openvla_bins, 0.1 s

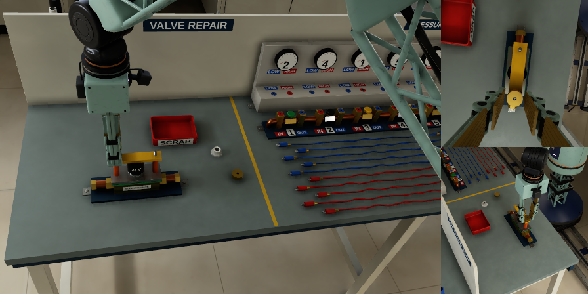R -251 7 976, -12 69 71, 18 72 -67, 40. Camera 876, 12 -69 -71

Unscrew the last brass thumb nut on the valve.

128 128 128 130 116 114 1
